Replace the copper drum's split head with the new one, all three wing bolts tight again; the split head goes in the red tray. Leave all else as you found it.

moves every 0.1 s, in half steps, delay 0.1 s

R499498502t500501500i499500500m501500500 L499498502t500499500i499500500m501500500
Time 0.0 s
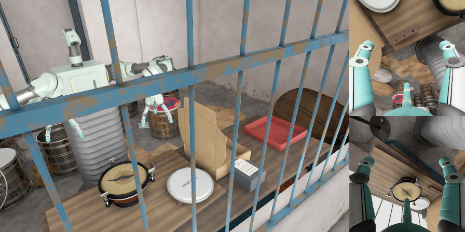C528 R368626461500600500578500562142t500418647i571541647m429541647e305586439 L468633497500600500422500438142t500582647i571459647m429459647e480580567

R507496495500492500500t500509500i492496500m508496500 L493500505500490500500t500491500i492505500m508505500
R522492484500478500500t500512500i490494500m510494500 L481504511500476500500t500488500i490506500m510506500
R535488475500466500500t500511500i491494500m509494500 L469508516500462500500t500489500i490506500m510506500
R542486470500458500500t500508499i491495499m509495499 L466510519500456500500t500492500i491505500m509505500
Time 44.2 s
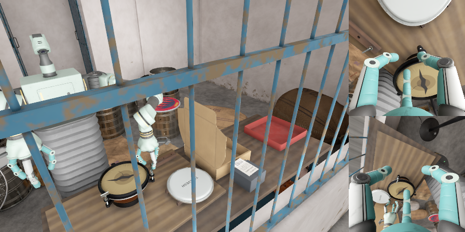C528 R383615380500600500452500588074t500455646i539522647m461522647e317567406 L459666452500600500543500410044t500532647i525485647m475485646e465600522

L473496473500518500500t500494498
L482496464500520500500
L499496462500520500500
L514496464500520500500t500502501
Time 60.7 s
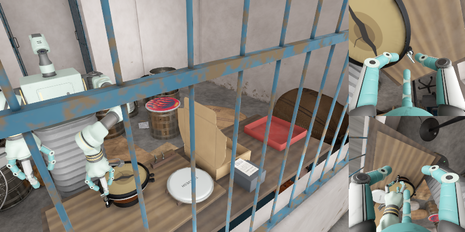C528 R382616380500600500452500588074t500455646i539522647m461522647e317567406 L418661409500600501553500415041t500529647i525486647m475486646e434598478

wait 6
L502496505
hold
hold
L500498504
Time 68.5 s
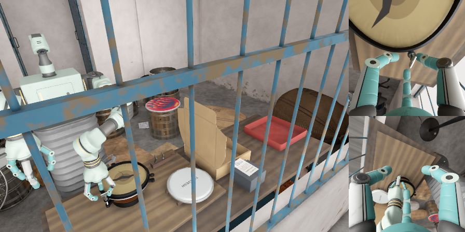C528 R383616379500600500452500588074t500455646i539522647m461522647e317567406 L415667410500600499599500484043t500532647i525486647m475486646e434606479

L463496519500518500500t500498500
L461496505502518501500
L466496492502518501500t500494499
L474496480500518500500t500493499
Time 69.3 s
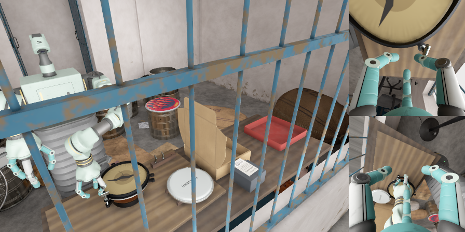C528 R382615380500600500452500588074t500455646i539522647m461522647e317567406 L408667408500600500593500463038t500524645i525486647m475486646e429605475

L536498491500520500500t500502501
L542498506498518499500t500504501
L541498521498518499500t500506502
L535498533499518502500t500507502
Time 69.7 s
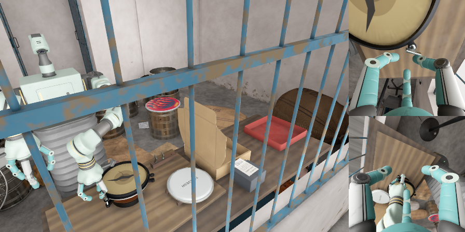C528 R382616379500600500452500588074t500455646i539522647m461522647e317567406 L412667406501600500589499454038t500523645i525486647m475486647e430603476

L521496542499518502500t500507502
L509496549500516500500t500505501
L492496547500516500500
L478496538500518500500
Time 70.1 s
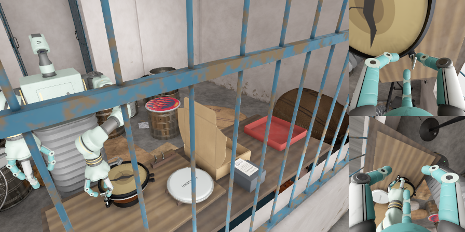C528 R383616379500600500452500588074t500455646i539522647m461522647e317567406 L416667412500600499583499445044t500533647i525486647m475486646e437603481

L469498525500518500500t500498500
L463498510500518500500t500496499
L465498498502518501500t500494499
L468496484502518501500t500493499
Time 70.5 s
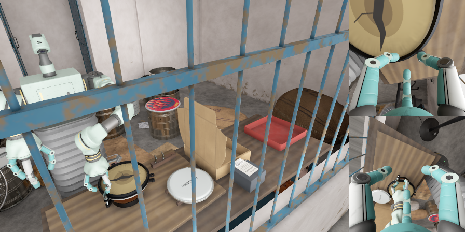C528 R383615380500600500452500588074t500455646i539522647m461522647e317567406 L412667416500600499577499437045t500534648i525486647m475486646e438603482

L480496474500520500500t500493499
L492496467500520500500t500496499
L508496466500520500500
L523498472500518500500
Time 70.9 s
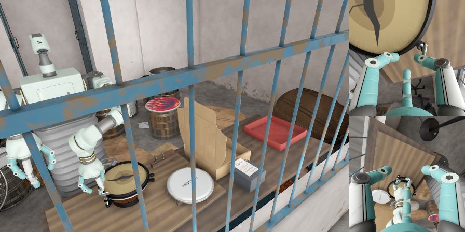C528 R382615380500600500452500588074t500455646i539522647m461522647e317567406 L409667412500600500570500428038t500524646i525486647m475486646e433602478

L536498482498518499500t500503501
L542498497498518499500t500505501
L543498513498518499500t500506501
L540496527500518500500t500507502
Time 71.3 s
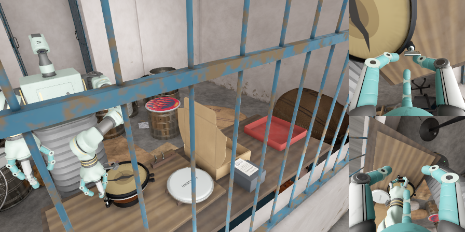C528 R382616379500600500452500588074t500455646i539522647m461522647e317567406 L415667409500600500560500420039t500526646i525486647m475486646e433601477

L530496538500518500500t500506501
L518496545500518500500
L501498546500518500500
L486496540500518500500t500498500
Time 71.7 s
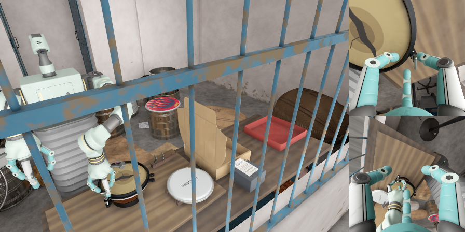C528 R382616379500600500452500588074t500455646i539522647m461522647e317567406 L419667415500600499551499414045t500534647i525486647m475486646e439601483

L476496530500518500500t500496500
L467496517500518500500t500494499
L464498504502518501500t500493499
L465498489502518501500t500493498
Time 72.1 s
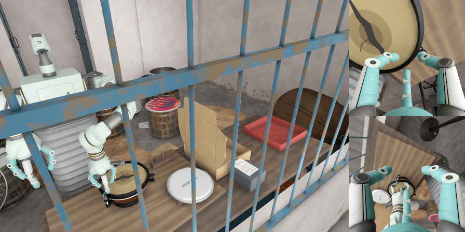C528 R383615380500600500452500588074t500455646i539522647m461522647e317567406 L415667418500600499542499409043t500531647i525486647m475486647e441600484

L473496477500518500500t500495499
L485496468500520500500t500497499
L500496464500520500500t500500501
L517498466500520500500t500502501
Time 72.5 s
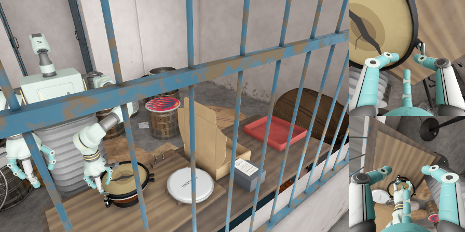C528 R382615380500600500452500588074t500455646i539522647m461522647e317567406 L412666414500600500532500405038t500523645i525486647m475486647e436599480

L529498474498518499500t500505501
L540498487498518499500t500507501
L544498502498518499500t500508502
L543498517500518500500t500506502
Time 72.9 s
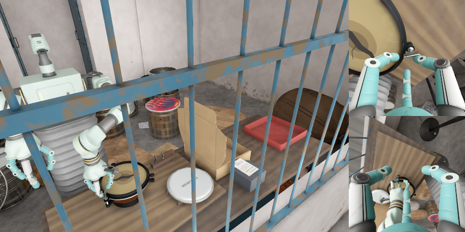C528 R382616379500600500452500588074t500455646i539522647m461522647e317567406 L416666410500600500523500403039t500526646i525486647m475486646e434599479

L536496527500516500500t500504501
L522496531500514500500
L512496520500510500500
L506498496t500497499
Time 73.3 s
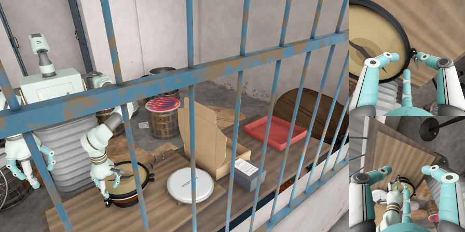C528 R382616379500600500452500588074t500455646i539522647m461522647e317567406 L421666414500600499512499401045t500534648i525486647m475486647e439598482

L495500475t500496499
L479502467t500495499
L473502473
L480500486
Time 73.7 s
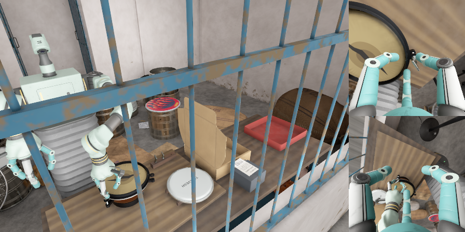C528 R382616380500600500452500588074t500455646i539522647m461522647e317567406 L419667409500600500512500401041t500529647i525486647m475486647e434599478

hold
hold
hold
hold
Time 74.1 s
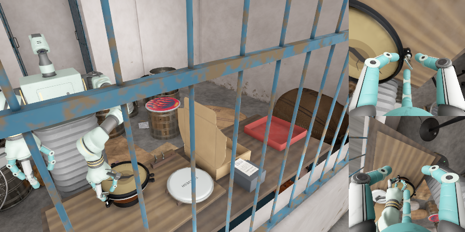C528 R382616380500600500452500588074t500455646i539522647m461522647e317567406 L418667408500600500512500401041t500528646i525486647m475486647e432599477

hold
Lt500496500i496502500m503502500
L500496504500498500500t500495500i495502500m504502500
Li495502500m504502500
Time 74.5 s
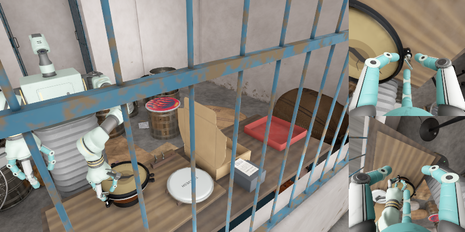C528 R382616379500600500452500588074t500455646i539522647m461522647e317567406 L418667408500600500512500401036t500526646i522487647m477487647e432599477

Lt500495500i495503500m504502500
Lt500495500i495503500m504502500
Lt500495500i495503500m504502500
Lt500495500i495503500m504503500
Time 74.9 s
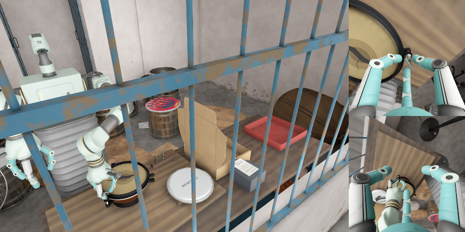C528 R382616380500600500452500588074t500455646i539522647m461522647e317567406 L418667408500600500513500401025t500520646i517490647m481489647e433599477

Lt500495500i495503500m504503500
Lt500495500i495503500m504503500
Lt500495500i495503500m504502500
Lt500495500i495503500m505502500
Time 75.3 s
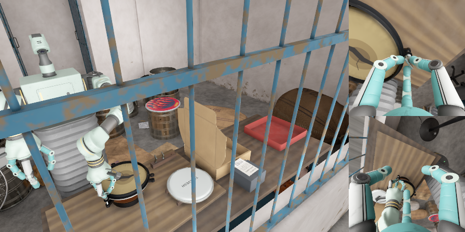C528 R382616379500600500452500588074t500455646i539522647m461522647e317567406 L418667408500600500513500401012t500514647i511494647m486492647e433599477

Lt500501500i495503500m505502500
Lt500501500i495503500m505503500
L498498504500498500500i494504499m505503500
L498498504500484500500m505503500
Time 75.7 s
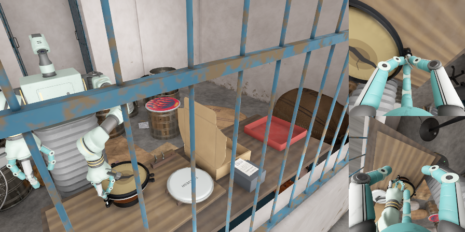C528 R382616380500600500452500588074t500455646i539522647m461522647e317567406 L418667408500600500513500401007t500515647i507495648m491495647e433599477

L497496501500470500500m505503500e492514498
L497496501498458499500t500495498i494504496m505503497
L497498501498454499500t500487494i484510489m514509490
L499498502500452500500t500480489i475515480m523514481
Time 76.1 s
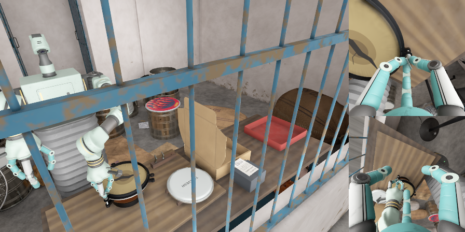C528 R382616380500600500452500588074t500455646i539522647m461522647e317567406 L418667408500600500533499405003t500513647i506497647m493495647e433600477

L499496502500452500500t500479488i473516477m525516479
L499496502500452500500i473516477
L498496504500452500500
L498496504500452500500
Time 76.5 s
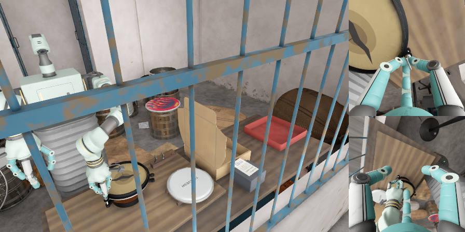C528 R382616380500600500452500588074t500455646i539522647m461522647e317567406 L418667408500600500558500418000t500512646i505497647m495495646e432601477

L499496502500452500500
L499496502498452499500
L499496502498452499500
L499496502498452499500
